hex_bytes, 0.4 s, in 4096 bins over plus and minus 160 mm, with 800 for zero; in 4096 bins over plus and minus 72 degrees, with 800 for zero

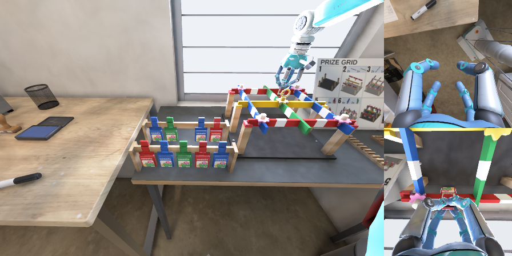R 397 219 580, 2 100 3, -69 -1 72, 6, tips 0 -7 122, 8 0 122, 0 12 122, -12 0 122. L -393 58 11, 0 100 0, 82 0 58, 48, tips 0 31 123, 31 0 123, 0 -31 123, -31 0 123. Base. Head -32 38. Camera 1140, 0 62 79, 100 0 0

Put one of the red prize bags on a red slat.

808801802800800800EBE80073687092B80D8C08009128996EB80D8918008008008008008009E3800800800800800800800800800800800800800800800800800
